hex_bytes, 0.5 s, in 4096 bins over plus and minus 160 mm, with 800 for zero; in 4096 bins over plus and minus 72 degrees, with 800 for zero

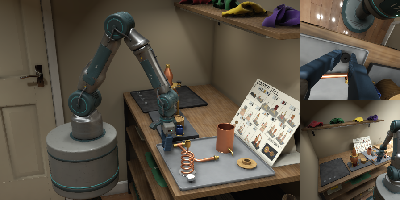R 59 787 1454, -4 98 17, -22 -17 96, 24. Base. Camera 825, -1 36 93, 100 2 0

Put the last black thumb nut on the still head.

757ACA403800800800D4A800800800
